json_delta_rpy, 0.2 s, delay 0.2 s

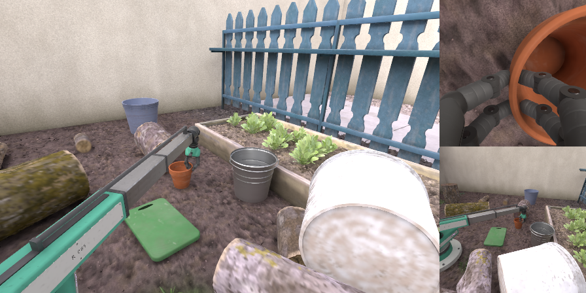R 837 733 131, -6 4 -100, -79 60 7, 2, tips 18 -8 147, 18 11 146, -18 15 146, -18 -5 146. Camera 222 -512 849, 51 77 -38, 84 -55 1

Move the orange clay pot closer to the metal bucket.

{"arm": {"grip": 0.00}}
